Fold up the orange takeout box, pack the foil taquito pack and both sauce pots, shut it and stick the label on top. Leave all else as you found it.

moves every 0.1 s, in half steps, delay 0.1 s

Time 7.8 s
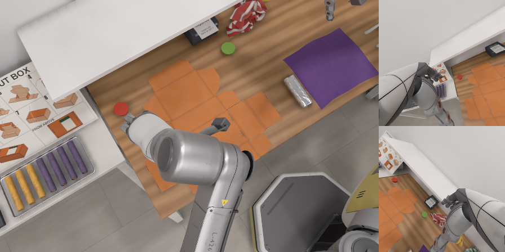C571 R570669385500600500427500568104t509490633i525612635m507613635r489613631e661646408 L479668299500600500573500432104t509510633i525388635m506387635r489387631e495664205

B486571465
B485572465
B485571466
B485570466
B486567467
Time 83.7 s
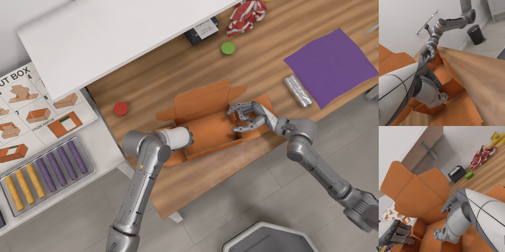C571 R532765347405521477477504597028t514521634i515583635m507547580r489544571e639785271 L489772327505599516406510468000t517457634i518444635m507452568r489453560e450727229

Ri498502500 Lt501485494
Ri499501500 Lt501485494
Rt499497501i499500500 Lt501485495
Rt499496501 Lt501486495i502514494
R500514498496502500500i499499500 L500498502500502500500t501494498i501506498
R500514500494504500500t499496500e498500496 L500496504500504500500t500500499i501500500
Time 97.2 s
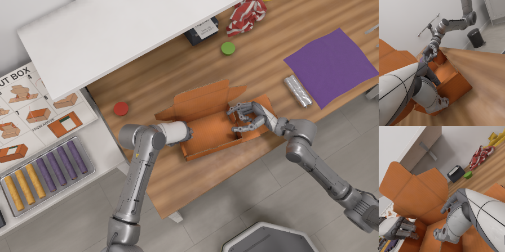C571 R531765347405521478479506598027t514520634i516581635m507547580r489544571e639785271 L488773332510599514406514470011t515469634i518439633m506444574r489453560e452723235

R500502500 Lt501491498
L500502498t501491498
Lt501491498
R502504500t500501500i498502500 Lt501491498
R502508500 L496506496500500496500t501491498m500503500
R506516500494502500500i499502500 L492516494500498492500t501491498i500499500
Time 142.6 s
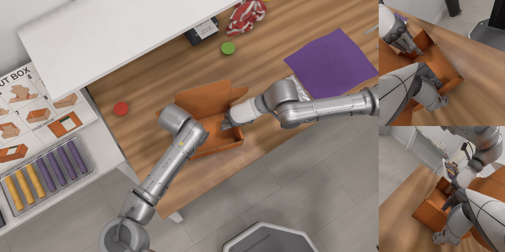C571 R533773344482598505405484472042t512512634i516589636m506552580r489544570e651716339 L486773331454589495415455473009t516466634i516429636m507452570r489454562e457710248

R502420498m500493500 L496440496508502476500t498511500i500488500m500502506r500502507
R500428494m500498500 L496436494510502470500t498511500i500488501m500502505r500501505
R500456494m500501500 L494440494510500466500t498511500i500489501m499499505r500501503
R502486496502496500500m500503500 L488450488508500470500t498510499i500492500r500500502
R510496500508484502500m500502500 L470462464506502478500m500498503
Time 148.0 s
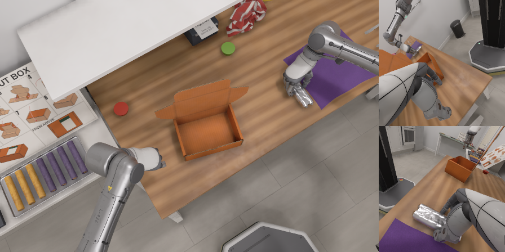C571 R594779381521596484413511452028t513518634i516577636m507547580r489544571e658705340 L462750302482598504405483472041t512488634i516410635m507453580r489457571e436701210

Rt501510499i501491498m500500496r500500497
Rt501510499
Rt500510499i501492499m500500497r500500497
Rt500509499m500500497r500500497
Rt500509499i501491498m500500497r500500497
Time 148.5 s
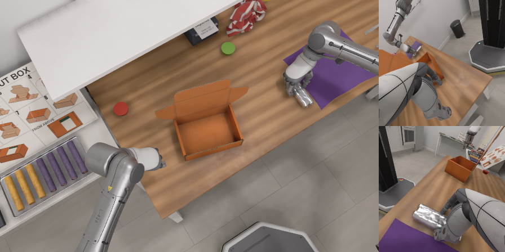C571 R594779381521596484413511452026t513519634i516575635m507547576r489544568e658705340 L462750302482598504405483472041t512488634i516410635m507453580r489457571e436701210

R500496498t500509499m500500497r500500497
R500484498t500509499m500500497r500501497
R498470496500502500500t500509499m500500497r500501497
R480460480500512500500t500510499m500500497r500501497
R458460464500526500500t500510499m500500497r500501497e516476498
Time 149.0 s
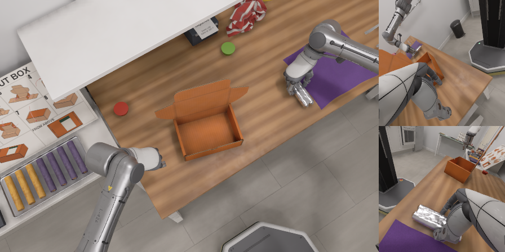C571 R594776381521596484413511452026t513519634i517574635m507547571r489545563e658704340 L462750302482598504405483472041t512488634i516410635m507453580r489457571e436701210

R448462456500536498500t500510499m500501498
R446464456500538498500t500510499m500501498r500501499
R446468454498538498500t500510498m500501499
R448470456498538498500t500510498
R450474456498540498500t500510498
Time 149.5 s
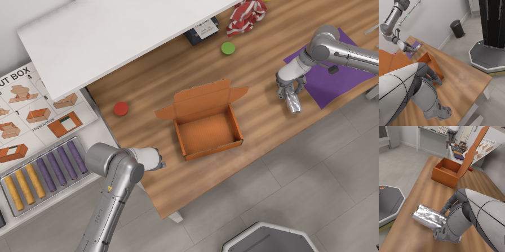C571 R581768371517596478403513478026t513519634i517574635m507548568r489546560e664697339 L462750302482598504405483472041t512488634i516410635m507453580r489457571e436701210

R452476458498540500500t500509499e504480500
R452478458498538500500t500509499
R452478458498538500500t500509499
R452480458498540500500t500510499i501493499
R454480460498540500500t500510499
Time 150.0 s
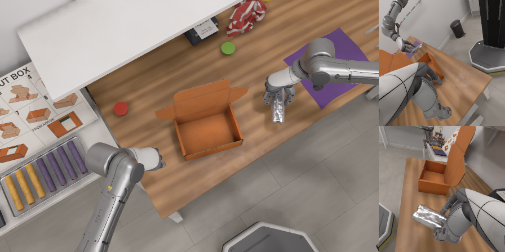C571 R568762360510595472402514512026t513519634i517574635m507548568r489546560e666692338 L462750302482598504405483472041t512488634i516410635m507453580r489457571e436701210

R456480464496540500500t500510499
R460482466494538500500t500509498i501491498
R464484468494538500500t500508498
R466486470494538500500t500508498
R468488474494540500500t500509499
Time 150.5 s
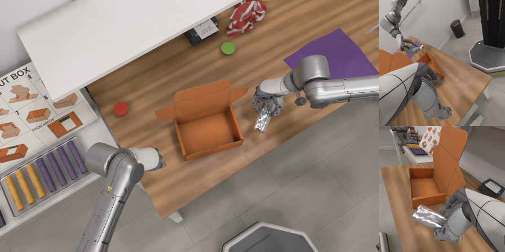C571 R557758351501594466412516544026t513519634i517575635m507548568r489546560e665691338 L462750302482598504405483472041t512488634i516410635m507453580r489457571e436701210

R468488476492540500500t500509499
R468490476494538500500t500509499
R466492476494538500500t500509499e470514510
R460494474496538500500t500509499
R448492470500536498500t500509499
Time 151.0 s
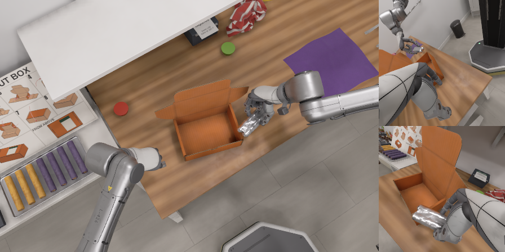C571 R548755345489592463432520570026t513519634i517574635m507548568r489546560e661695340 L462750302482598504405483472041t512488634i516410635m507453580r489457571e436701210

R426490466508526496500t500509499
R406490465514514492500t500509499
R396496465518506490500t500509499
R400502469518506490500t500509499
R420508478512516494500t500509499e388516501
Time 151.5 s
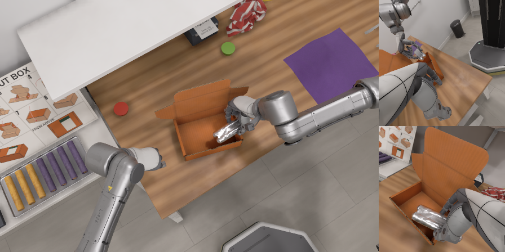C571 R525754337487596474448516584026t513519634i517574635m507548568r489546560e631702345 L461750302482598504405483472041t512488634i516410635m507453580r489457571e436701210

R440514486504528500500t500509499e414520494
R456518494500536504500t500509499i501492499e432528490
R468516496498536506500t500509499e448526490
R482510498498524504500t500509498e466520492
Rt500509499e486510496
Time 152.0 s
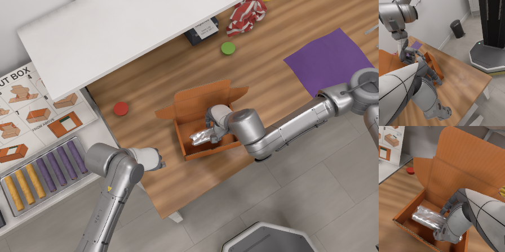C571 R512758335482596480469514594026t513519634i517574636m507548568r489546560e616706343 L461750302482598504405483472041t512488634i516410635m507453580r489457571e436701210

Rt500509499
Rt500509499
Rt500509499
Rt500509499
R504498500t500509499
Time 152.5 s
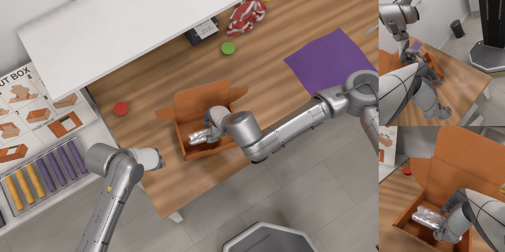C571 R511759335481596480473514595026t513519634i517574636m507548568r489546560e615707343 L461750302482598504405483472041t512488634i516410635m507453580r489457571e436701210

R506498500t500509499
Rt500509499
Rt500509499
Rt500509499
Rt500509499
R502512502t500509498
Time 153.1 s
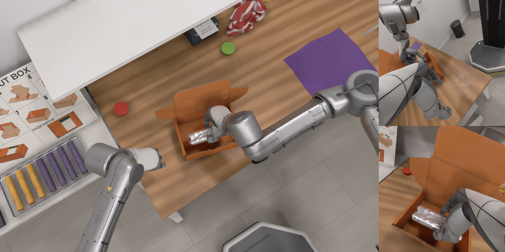C571 R511759335481596480472514595026t513519634i517574636m507548568r489546560e615707343 L461750302482598504405483472041t512488634i516410635m507453580r489457571e436701210

R504534504500502500500t500509498
R504552506t500509499
R504556506500502500500t500509499
R502552502t500509499e498530492
R502548500t500509499i500492498e498522494
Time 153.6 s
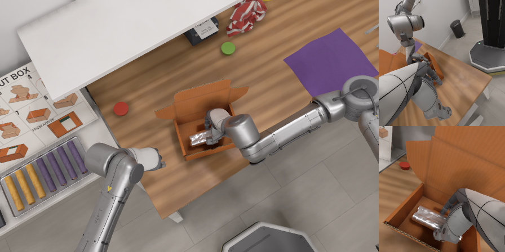C571 R511769336481596480474515595026t513519634i517574636m507548568r489546560e616713342 L461750302482598504405483472041t512488634i516410635m507453580r489457571e436701210

R502540500t500509499e498522494
R504532500t500509499
R502520498t500509498
R502508498t500509498
Rt500509498
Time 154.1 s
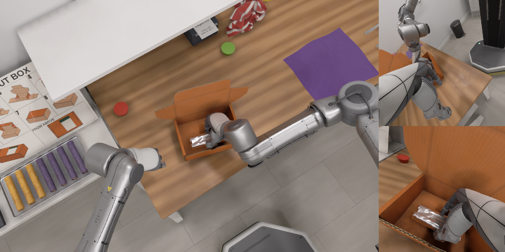C571 R511778337481596480474514595026t513519634i516574635m507548568r489546560e616718340 L461750302482598504405483472041t512488634i516410635m507453580r489457571e436701210

Rt500509499
Rt500509499
Rt500504499i501496499
Rt500501500i500501500
Rt500499500
hold
Rt500499500i500501500
Rt500499500
Rt499495500i500506500m500500501
Rt499492500i500514500m500499506r500498505
Rt499494500i500515500m500498508r500499506
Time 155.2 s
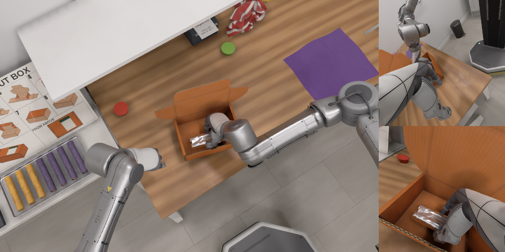C571 R511778337481596480474514595030t513516634i516577635m507548568r489546560e616718340 L461750302482598504405483472041t512488634i516410635m507453580r489457571e436701210

Rt500498500i501514499m500498508r500499506
Rt500501500i500510499m500500506r500499506
Rt500501500m500501504
Rt501502500i500501500m500501503r500499504
Rt500504500i500496501m500500501r500500501
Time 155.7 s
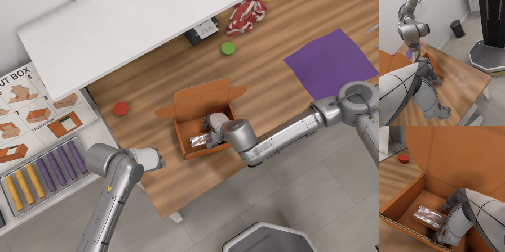C571 R511778337481596480474514595041t512512634i517592634m507547579r489544570e616718340 L461750302482598504405483472041t512488634i516410635m507453580r489457571e436701210

Rt500508500i500490501m500500498r500500498
Rt500508499i500489500m500500496r500500497
R502490498t500506500r500500497
R502468498t499495500i500503500m500500503r500500502
R502444498t499493501m500500504r500500503
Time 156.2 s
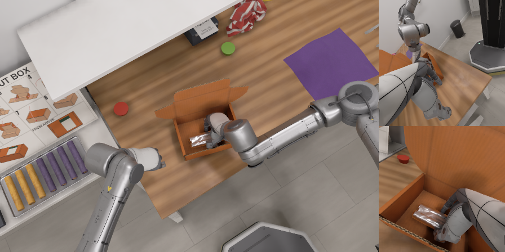C571 R511778337481596480474514595028t514521633i517582635m507547576r489544568e616718340 L461750302482598504405483472041t512488634i516410635m507453580r489457571e436701210

R504432498t499494500
R502424500e498450512
R502418500
R506428500498508502500
R518460502494522504500
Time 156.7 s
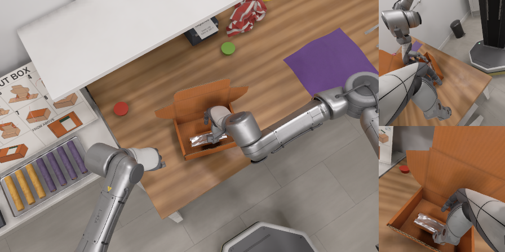C571 R511761337480596480474514595037t513514634i517587635m507547580r489544571e616708343 L461750302482598504405483472041t512488634i516410635m507453580r489457571e436701210

R526486502492534506500
R528496502492538508500
R528494502492538508500
R528494502492538508500e512508500
R528494502492538506500e510508500
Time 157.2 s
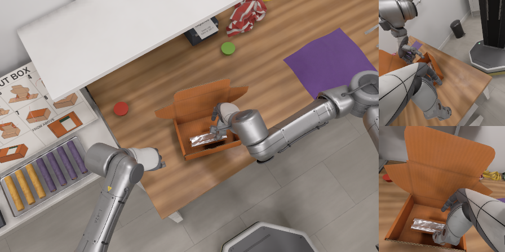C571 R516755337470593481499519598037t513514634i517587635m507547580r489544571e618709343 L461750302482598504405483472041t512488634i516410635m507453580r489457571e436701210

R528494504492538506500e508512498
R530494504490538506500e510514498
R532494504492538506500
R534494506492538506500
R536494510494538504500
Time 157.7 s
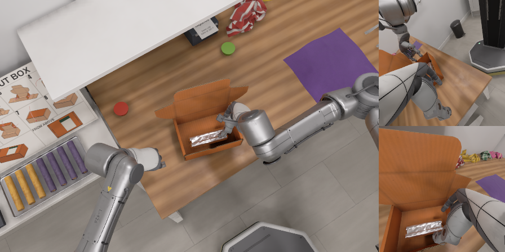C571 R523754339458590487530528591037t513514634i517587635m507547580r489544571e622712343 L461750302482598504405483472041t512488634i516410635m507453580r489457571e436701210

R544494514494538502500
R550492518494538502500
R560490532498530498500
R574492548504514490500e550480504
R574492558508496486500e562466506
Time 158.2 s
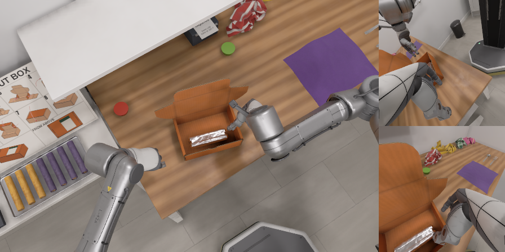C571 R534752344453588497557533575037t513514634i517587635m507547580r489544571e628714342 L461750302482598504405483472041t512488634i516410635m507453580r489457571e436701210

R562494558508478484500
R544496554508466486500
R532498548508462488500
R522500534506470492500
hold
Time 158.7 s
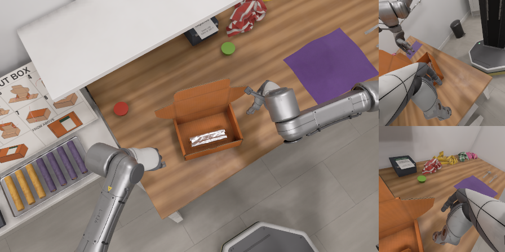C571 R548751358465593495545521587037t513514634i517588635m507547580r489544571e643706343 L462750302482598504405483472041t512488634i516410635m507453580r489457571e436701210

R504498502
hold
hold
hold
R506500514502484496500
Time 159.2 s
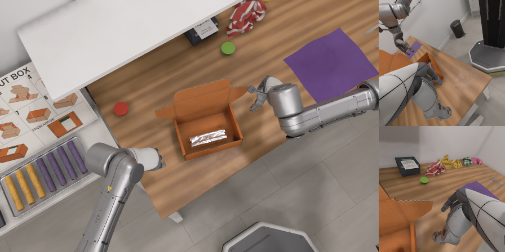C571 R549752360466594494540519590037t513514634i517588635m507547580r489544571e645705343 L462750302482598504405483472041t512488634i516410635m507453580r489457571e436701210

R512500530504470492500
R512500540504462492500
R508502538504462494500
R504502538506462494500e518486498
R502504538508460496500e516486498
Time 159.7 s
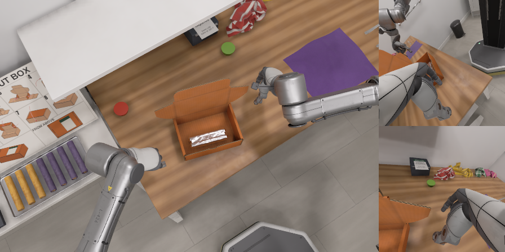C571 R552753369476596489512515598037t513514634i517588635m507547580r489544571e651702342 L462750302482598504405483472041t512488634i516410635m507453580r489457571e436701210

R498504540508460496500
R496506540508462496500
R492506542510462498500
R492506542510462500500
R490508542512462500500
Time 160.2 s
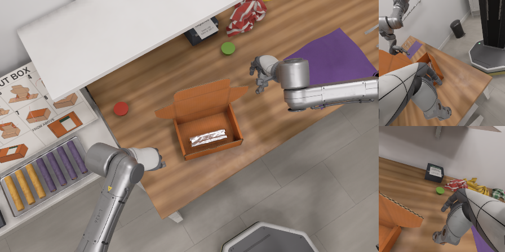C571 R550754379483598488481508598037t513514634i517588635m507547580r489544571e653700342 L462750302482598504405483472041t512488634i516410635m507453580r489457571e436701210

R488508544512462500500
R486510546512464502500
R486510548512464502500
R484512548514464502500e482502504
R482510548516464502500
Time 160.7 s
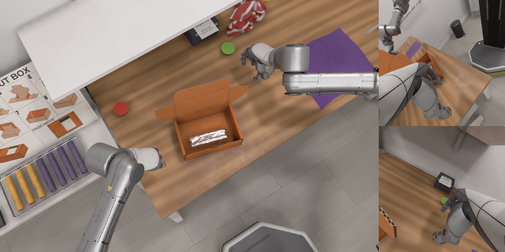C571 R547757392486599493450499586037t513514634i517588635m507547580r489544571e652700342 L462750302482598504405483472041t512488634i516410635m507453580r489457571e436701210

R482510546518464500500
R482510542518464498500
R484510536520466496500
R484510534522468496500
R484508530524470494500
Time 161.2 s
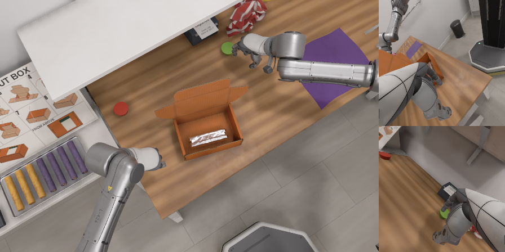C571 R542760404489599505425489565037t513514634i517588635m507547580r489544571e646700343 L462750302482598504405483472041t512488634i516410635m507453580r489457571e436701210

R484510530524470494500
R484510528524470492500
R486510528524470490500
R486506524526470490500
R488508524526472490500
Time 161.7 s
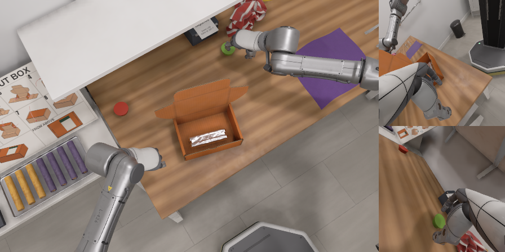C571 R538763412492597522410484539037t513514634i517588635m507547580r489544571e639700345 L462750302482598504405483472041t512488634i516410635m507453580r489457571e436701210

R488508524526472490500
R486510526526474490500e458494502
R486512526526474488500
R486510524526474488500
R488510524528474488500
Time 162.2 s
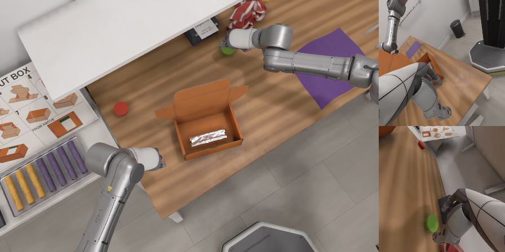C571 R535766421494590542402487513037t513514634i517588635m507547580r489544571e631698345 L462750302482598504405483472041t512488634i516410635m507453580r489457571e436701210

R488508522526476488500
R494504514518484492500
hold
hold
R502498496
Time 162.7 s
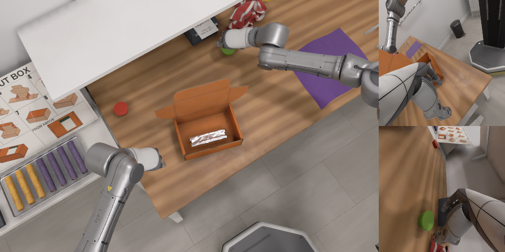C571 R532767426492583555400493497037t513514634i517588635m507547580r489544571e624698345 L462750302482598504405483472041t512488634i516410635m507453580r489457571e436701210

hold
hold
hold
hold
R502498492
R502496490
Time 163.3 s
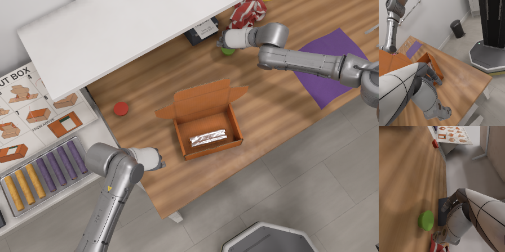C571 R532768426492584554400493497037t513514634i517588635m507547580r489544571e624698345 L462750302482598504405483472041t512488634i516410635m507453580r489457571e436701210

hold
hold
hold
R500516494t500498500i500503500
R500534494t499495500i500505500
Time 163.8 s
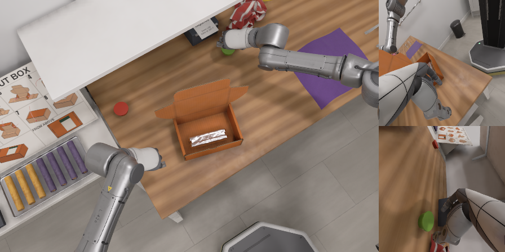C571 R532767425492583555400493497037t513514634i517588635m507547580r489544571e625698345 L462750302482598504405483472041t512488634i516410635m507453580r489457571e436701210

R500542494
R500536494
R502530494
R502526494
R502514494
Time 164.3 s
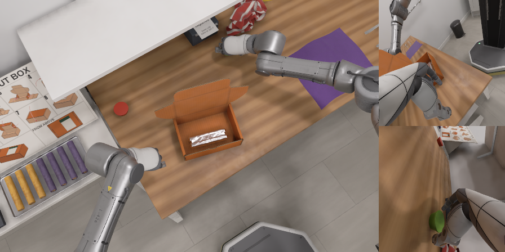C571 R532777425492584554400493497044t512509634i517592635m507547580r489544571e622704344 L462750302482598504405483472041t512488634i516410635m507453580r489457571e436701210

hold
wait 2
Rt501503500i500496500
Rt501504500i500495500
Ri500495500
Rt501503500i500495500
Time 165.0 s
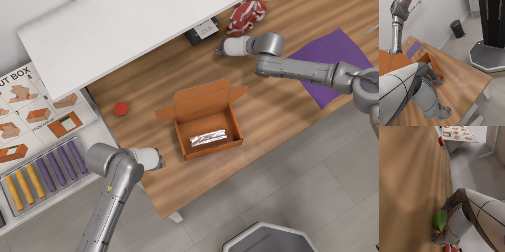C571 R532779425492584554400493497039t512512634i517588635m507547580r489544571e622706344 L462750302482598504405483472041t512488634i516410635m507453580r489457571e436701210

Rt501503500i500495500
Ri500495500
Ri499495500
Rt500502500i499495500
Rt500498500i500499500
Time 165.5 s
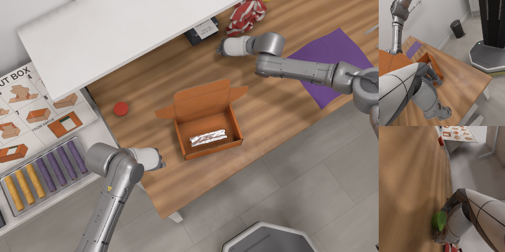C571 R532779425492584554400493497033t513515634i516582635m507547580r489544571e622706344 L462750302482598504405483472041t512488634i516410635m507453580r489457571e436701210

Rt500503500i501496500m500500499r500500499
Rt500507500i501494499m500500496r500500497
Rt500507500
Rt500508499i500492499m500500497r500500497
Rt500507499m500500497r500500497
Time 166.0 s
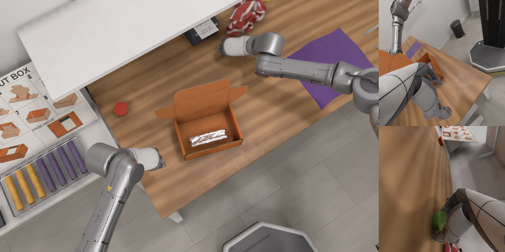C571 R532779425492584554400493497031t513516634i517579635m507547577r489544568e622706344 L462750302482598504405483472041t512488634i516410635m507453580r489457571e436701210

Rt500507499m500500497r500500497
Rt500507499m500500497r500500497
Rt500507500i501493499m500500497r500501497
R502490496t500507500m500500497
R502476496t500507500m500501497r500501498
R510466486500504500500t500507499r500501499
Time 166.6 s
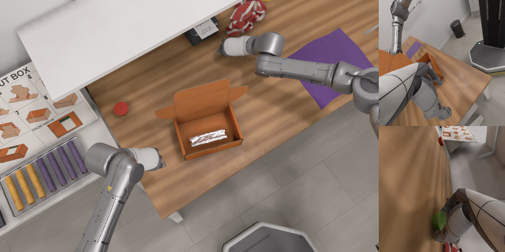C571 R532779425492584554400493497030t513517634i516579635m507547572r489544563e622706344 L462750302482598504405483472041t512488634i516410635m507453580r489457571e436701210

R522468464500512500500t500507499r500501499e548494504
R530474448500518500500t500507499e566516498
R540474434498522500500t500507499e576530492
R550468422500528500500t500507499e584534486
R558466414500530500500t500507499
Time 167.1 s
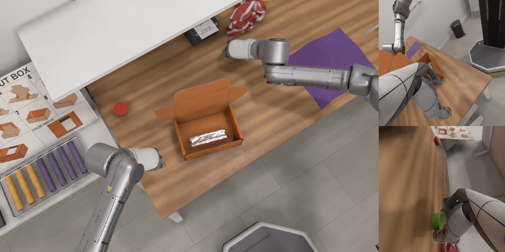C571 R538771416499584555401494508030t513517634i516579635m507548570r489546562e636707344 L462750302482598504405483472041t512488634i516410635m507453580r489457571e436701210

R557466410500532502500t500507500
R557468408500532500500t500507500
R555472406500532500500t500507500
R553474406500530498500t500507499
R551476402498530498500t500507499e528496492
